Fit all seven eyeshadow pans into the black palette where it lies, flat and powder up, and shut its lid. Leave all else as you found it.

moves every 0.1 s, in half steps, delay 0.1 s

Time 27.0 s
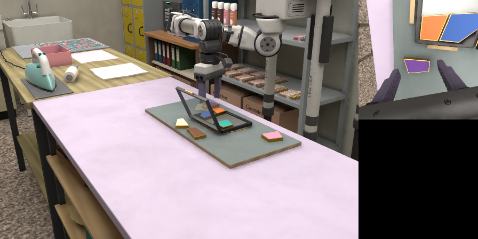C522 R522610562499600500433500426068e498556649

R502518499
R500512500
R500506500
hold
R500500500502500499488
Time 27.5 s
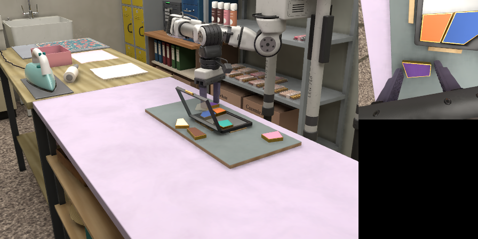C522 R522613562499600500433500425059e498558649

hold
hold
hold
hold
hold
R500480491498492501500
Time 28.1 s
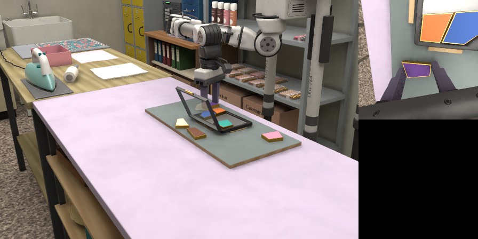C522 R522613562500600501433500425050e498558649

R500460478498482501500
R500456455500458500500
R499464437500434500500
R499476424500418500500
R499484420498412501500
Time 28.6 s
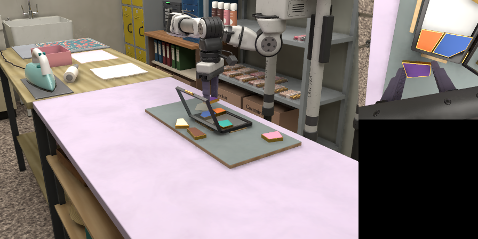C522 R522605554499600500456500410049e498556641

R500492417498410501500
R501496419498408501500
R501502423500412500500
R499508428497418499500
R500520446497440499500
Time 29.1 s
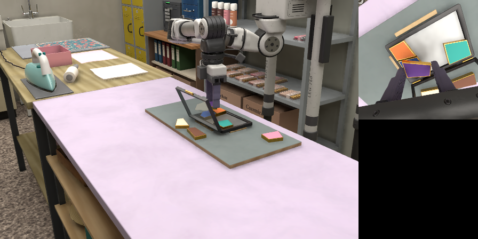C522 R522603534500600500532500405049e499559620

R501528466498462501500
R501522484501482502500
R499508494500492500500
hold
hold
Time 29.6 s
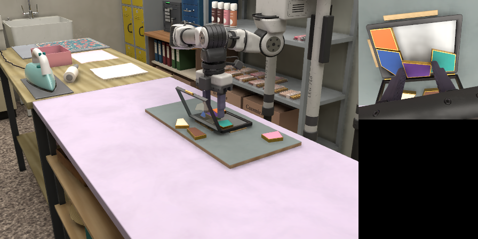C522 R522608525500600500561500421049e501562612

hold
R500502500
R500506500500502500500
R500510500
R500512500
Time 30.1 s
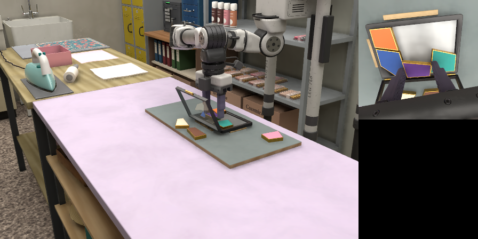C522 R521608526500600499560499420049e501563613

R500510500
R500506500
R497504499501498502500
R495502498
R496500500500498500500
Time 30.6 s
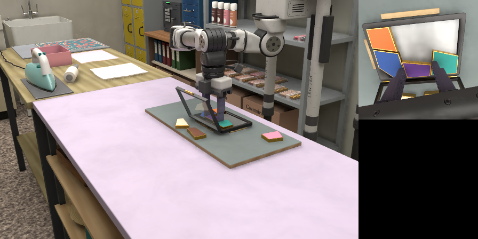C522 R521610525500600500561500421049e501564613

hold
hold
hold
R500500500500500500506
hold
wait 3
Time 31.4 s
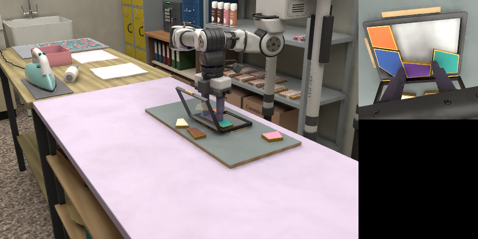C522 R521610525500600500561500421052e501564613

hold
R500494500
R500482500
R508472494500502500507
R520466486500504500500
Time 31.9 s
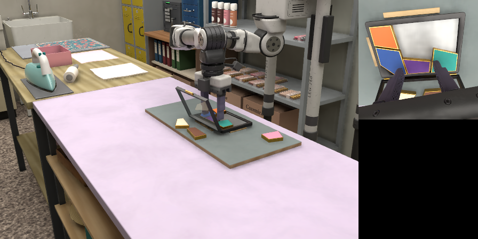C522 R521608525500600500561500421062e501563613

R544470467500512500500
R572478443500522500500
R597490426501530502500
R607500419501534502500
R608506418500536500500
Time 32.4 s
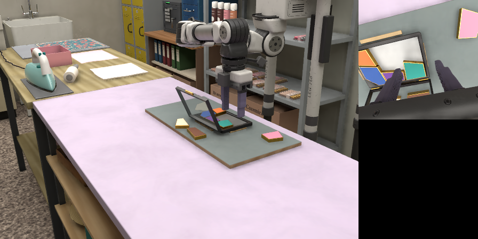C522 R537603513499600500547500412062e507558600

R605512420500536500500e566506406
R587520433500530500500
R561530453500520500500
R534526474499512498500
hold
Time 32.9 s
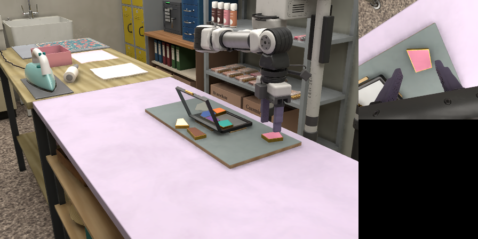C522 R559607496499600501523501403062e522559578

R502504499
hold
R500500500
R500504500500500500489
R500514500
R500520500500498500500
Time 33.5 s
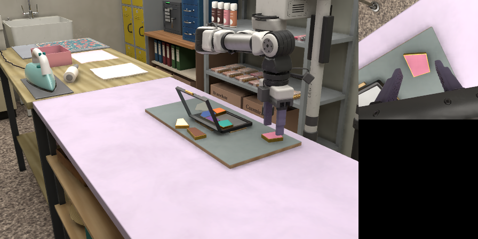C522 R559608496499600500522500402062e523560577

R500522500
R500518500
R500512500
R500506500
hold
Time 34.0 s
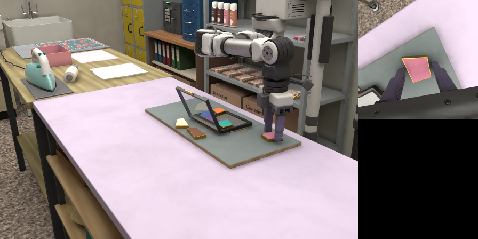C522 R559613496499600500523500403051e522562577

hold
R500500500500500500488
hold
hold
hold
hold
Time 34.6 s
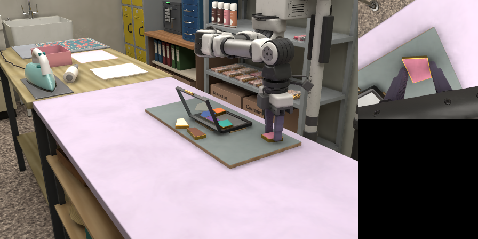C522 R559613496499600500523500403042e522562577

hold
R496480506500512500500
R490462512500528500500
R483458520501556502500
R479472524503578501500
R478482527502592499500
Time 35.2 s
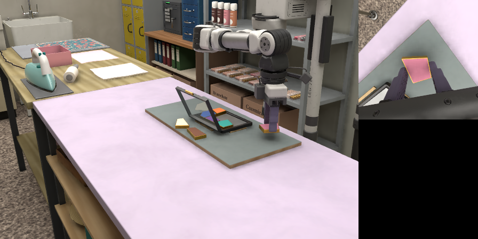C522 R557607499499600501496500400042e521559579

R476486528502596499500
R477488530502598499500
R476492528502598499500
R478494527502598499500
R478496527500598500500
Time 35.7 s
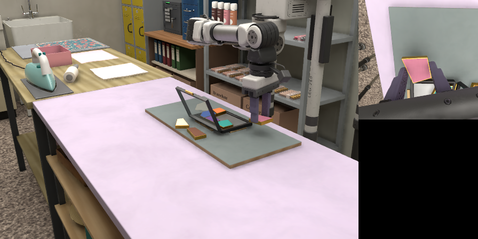C522 R551604506500600501422501437042e516554587

R478496527500598500500
R477496530502598499500
R478498527502598499500e483488533
R478498527502596499500e484486535
R478500527500596500500
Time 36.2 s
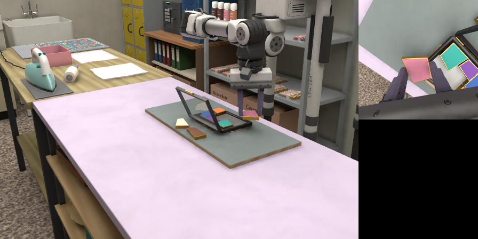C522 R546603513501600500402501518042e512550596

R478502527500598500500
R480506526500596500500
R481512523502590499500
R483518520502572499500
R488524513500550500500
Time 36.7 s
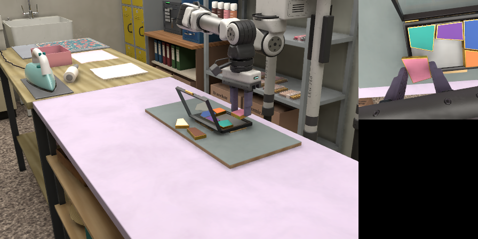C522 R540605519501600499446502584042e509544604

R492518506500526500500
hold
hold
hold
R500502500
R500504500501500502500
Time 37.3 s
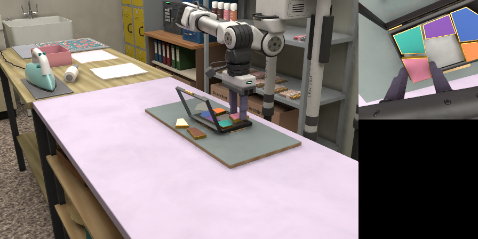C522 R539608521501600499461502592042e508544606

R500508500
R500510500
R500512500
R500512500
R499512498
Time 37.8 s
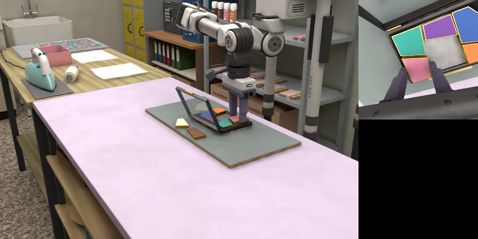C522 R539610521500600499461501592042e508544606

R501508497
R501504497
hold
hold
R499502498500500500506
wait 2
